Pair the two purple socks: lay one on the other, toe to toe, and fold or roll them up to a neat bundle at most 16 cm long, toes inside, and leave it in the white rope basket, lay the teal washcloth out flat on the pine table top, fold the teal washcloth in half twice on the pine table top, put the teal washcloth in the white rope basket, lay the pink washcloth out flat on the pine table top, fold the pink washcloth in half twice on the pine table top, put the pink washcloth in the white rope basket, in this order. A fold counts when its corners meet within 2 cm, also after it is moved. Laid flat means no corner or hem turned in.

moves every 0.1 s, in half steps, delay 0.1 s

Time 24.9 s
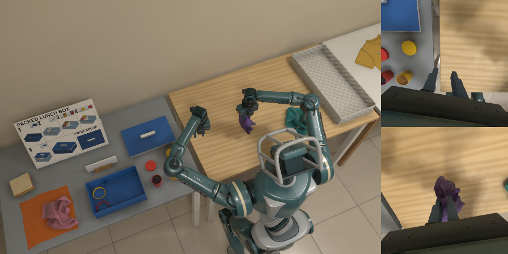C558 R572912523500600500593500537012e647859507 L507910488500600500598500520032e469862421

R586464540e570486489 L581492421498482499500
R586464543 L581494421498482499500
R575470537 L570494431498482499500
R560476530 L558494444498486499500
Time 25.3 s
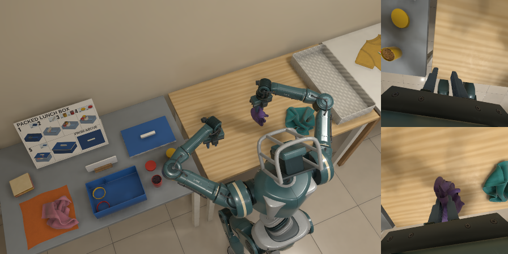C558 R590904531500600500593500537012e661857505 L523908471499600501595500532032e469859418

R538484520 L537496463498492499500
L515498484
R502498501
hold
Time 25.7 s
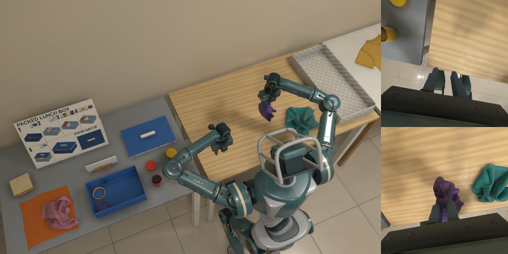C558 R597902535500600500593500537012e664857504 L529907465500600500593500537032e470857418

hold
hold
hold
hold
